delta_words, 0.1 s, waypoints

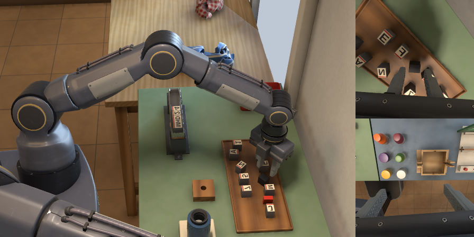R 35 785 297, 0 100 0, 14 0 -99, 110. L 245 1063 911, 0 100 0, 69 0 -72, 35. Base. Camera 1912, 0 69 72, 100 0 0

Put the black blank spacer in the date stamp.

R right 0 tipaway 0 L left 1 down 20 near 1 tipaway 0 B500500500
